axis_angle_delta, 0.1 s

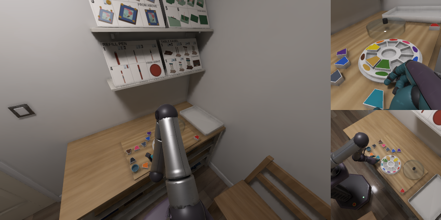R 460 -61 53, 66 19 -73, 27 -96 0, 31, tips 16 15 124, 15 78 126, 6 44 74, -10 41 66, -21 39 60. Base. Camera 17 108 831, 69 -42 -59, -51 -86 0

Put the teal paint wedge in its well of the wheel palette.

position: 1.5 0.5 -1.7; gripper: 2.6; thumb: 0.0 0.3 0.0; index: -0.1 -0.5 0.0; middle: 0.0 0.0 -0.1; ring: 0.0 0.0 -0.1; little: 0.0 0.0 0.0
base: 0.0 0.0 0.0
